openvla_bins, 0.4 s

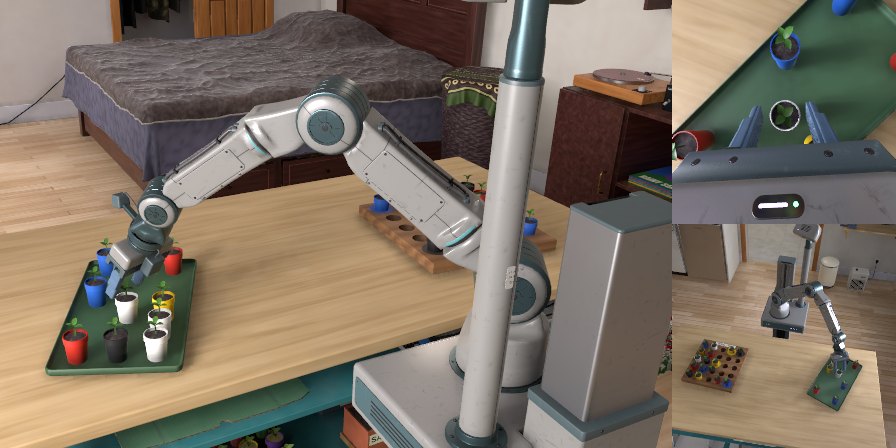R -394 113 1458, -44 68 59, 55 -31 77, 52. Base. Camera 779, 3 -92 -40

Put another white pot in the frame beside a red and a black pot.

127 149 137 128 128 128 122 128 128 128
